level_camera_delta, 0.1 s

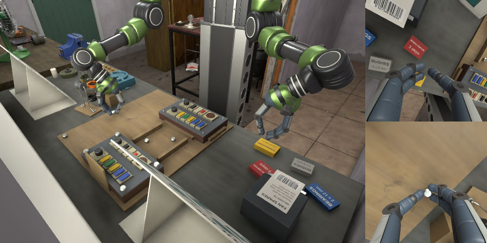R -308 515 801, 0 100 0, -100 0 4, 8, tips 0 -12 145, 12 12 147, -12 13 147. L 240 429 527, -24 97 -5, -90 -20 40, 5, tips 0 12 146, 12 -10 147, -12 -10 147. Base. Camera 558, -2 59 81, 100 3 0

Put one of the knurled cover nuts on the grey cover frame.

R521454505499495503492t500506498i500496498m500495498 L500500500500500500501t500500500i500500500m500500499 B500500500
